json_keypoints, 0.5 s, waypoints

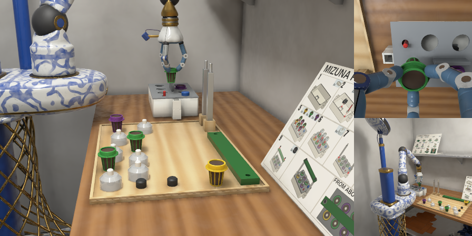R 463 76 180, 2 -1 -100, 52 86 0, 35, tips 0 -24 146, 23 13 147, -22 13 147. Base. Camera 278 -1319 394, 14 95 -28, 99 -15 0
{"arm": {"points": [460.5, 76.6, 299.5, 448.3, 52.0, 179.5, 476.7, 99.3, 179.6], "thumb": [0.0, -24.2, 146.1], "index": [23.4, 13.5, 146.6], "middle": [-21.9, 13.1, 146.5]}, "base": [0.0, 0.0, 0.000]}

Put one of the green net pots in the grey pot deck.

{"arm": {"points": [495.5, 195.8, 303.8, 486.7, 179.0, 183.6, 508.4, 213.2, 184.0], "thumb": [0.0, -15.0, 142.9], "index": [8.4, 6.5, 139.6], "middle": [-6.9, 6.1, 140.5]}}
